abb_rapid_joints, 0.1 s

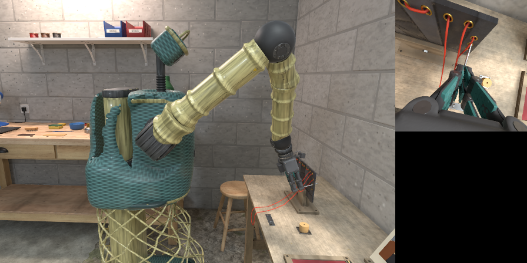R joints 135 17 33 125 -100 -38 -78, 662 -67 845, 38 -1 -93, -1 -100 0, 3. Torso joints 545. Base. Camera 260 -1123 1326, -4 98 -22, 100 4 0
MoveAbsJ [134.6,16.9,33.0,124.8,-100.1,-37.7,-77.7], vmax, fine, tool0;
g_MoveTo 2.9;
Set_torso [545.1];
Set_base [0.0,0.0,0.0];

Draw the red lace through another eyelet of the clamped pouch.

MoveAbsJ [133.5,19.1,35.3,118.9,-80.5,-40.1,-98.2], vmax, fine, tool0;
g_MoveTo 0.0;
Set_base [-0.1,0.0,0.0];
